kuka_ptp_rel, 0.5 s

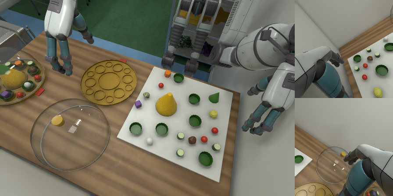R joints 81 55 -43 112 -127 86 -138, 748 -299 272, 0 0 -100, 100 0 0, 119, tips 21 -14 152, 33 130 154, 9 130 155. L joints 52 -1 13 121 2 -111 -13, 687 286 181, 0 0 -100, -100 0 0, 119, tips 21 14 152, 34 -130 154, 9 -130 154. Torso joints 464. Base. Camera 1015 24 624, -48 -15 -87, -35 94 3

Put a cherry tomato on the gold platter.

R: PTP_REL {A1 -0.07, A2 0.08, A3 0.04, A4 -0.01, A5 0.06, A6 -0.08, A7 -0.06}
L: PTP_REL {A1 0.02, A2 -0.01, A3 -0.08, A4 0.03, A5 -0.07, A6 -0.03, A7 0.03}
SET_base({forward -2.2, left -17.2, turn_left 0.00})
